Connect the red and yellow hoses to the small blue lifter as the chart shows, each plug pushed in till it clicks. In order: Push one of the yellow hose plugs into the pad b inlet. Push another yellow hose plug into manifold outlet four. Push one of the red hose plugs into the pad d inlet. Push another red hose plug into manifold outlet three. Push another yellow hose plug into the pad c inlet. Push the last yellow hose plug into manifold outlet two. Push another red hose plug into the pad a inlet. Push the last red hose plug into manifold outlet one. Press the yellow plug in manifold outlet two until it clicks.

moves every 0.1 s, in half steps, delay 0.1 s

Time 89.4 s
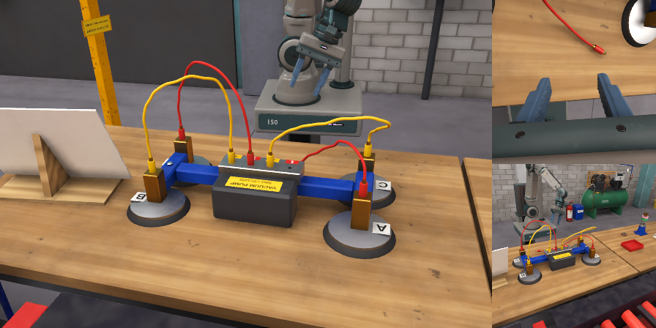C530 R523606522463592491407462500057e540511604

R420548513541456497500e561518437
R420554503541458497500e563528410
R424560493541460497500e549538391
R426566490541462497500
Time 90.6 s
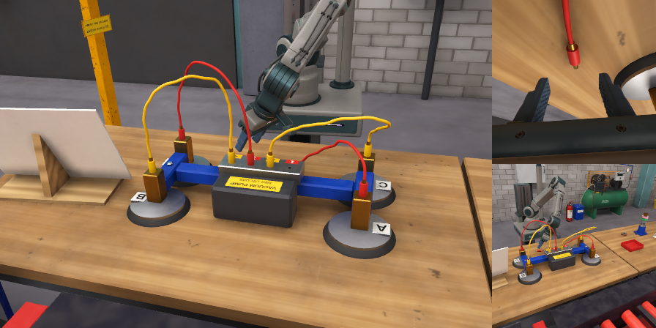C530 R490643522462586535432500426057e562540552

hold
hold
hold
R500502500502498504484
R498508499505496506500
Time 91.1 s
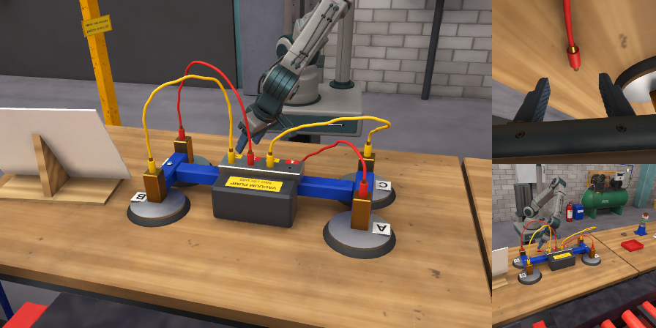C530 R490643522461585535433500426051e563541552

R500512497509496509500
R500516497509496511500
R500522497508496510500
R500526497507496507500
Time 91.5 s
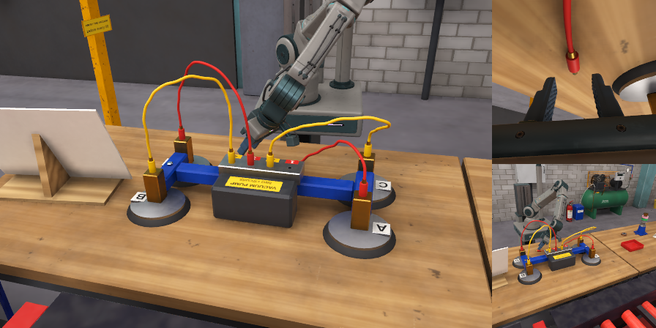C530 R490647521455580539435500424041e567547548

R498528499
R500528500500498503500
R500524503
R502518501500500500500e509518491
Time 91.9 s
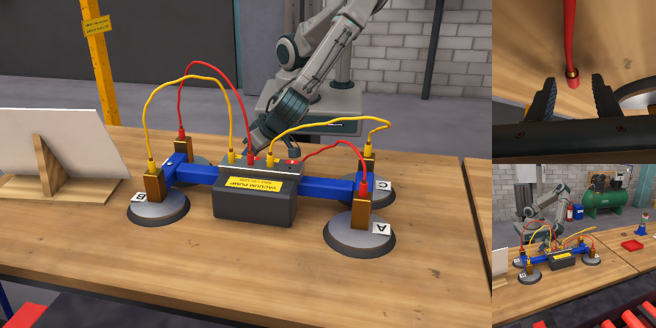C530 R490653521452578539436500423041e569551545

R500510500e510518492
R500506500e511514495
R498506499500500500460e505508496
Re502504497
